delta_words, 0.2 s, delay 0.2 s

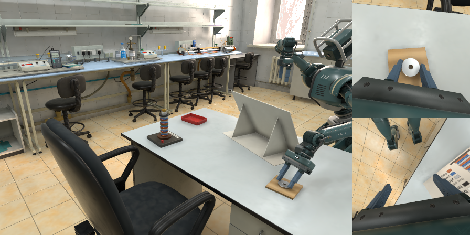R 659 299 1500, 0 100 0, -10 0 -100, 110. L 444 592 843, -54 79 -28, -47 0 88, 45. Base. Camera 618, 0 35 94, 100 0 0

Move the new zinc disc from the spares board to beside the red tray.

L right 3 up 46 away 1 cw 1 close 10 B500500500
